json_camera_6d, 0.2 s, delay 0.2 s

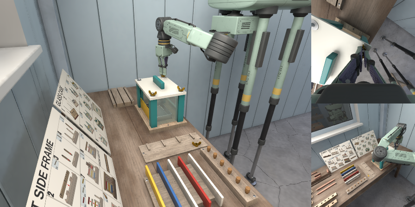R 46 -178 1048, 1 89 46, 66 -35 66, 3. Base. Camera 1252, -1 -89 -45
{"arm": {"position": [0.046, -0.178, 1.048], "rotation": [-0.747, -0.296, 0.595, 0.665, -0.348, 0.661], "gripper": 0.003}, "base": [0.000, 0.000, 0.000]}

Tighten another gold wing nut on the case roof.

{"arm": {"position": [0.043, -0.177, 1.046], "rotation": [-0.285, -0.433, 0.855, 0.958, -0.139, 0.249], "gripper": 0.000}, "base": [0.000, 0.000, 0.000]}
